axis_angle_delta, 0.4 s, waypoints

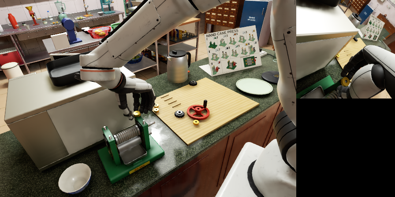R 565 56 187, -2 -2 -100, 20 -98 1, 28, tips 22 43 176, 30 91 178, 6 94 179, -18 92 173, -39 94 156. Base. Camera 124 413 626, 58 -59 -56, -75 -66 -9

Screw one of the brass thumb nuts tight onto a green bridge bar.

position: -2.4 -2.2 0.1; rotation: 0.13 0.31 0.94 0.6; gripper: 2.7; thumb: -0.1 -0.1 0.0; index: 0.0 -0.1 0.0; middle: -0.1 -0.4 -0.2; ring: 0.0 -0.1 0.0
base: 0.0 0.0 0.0
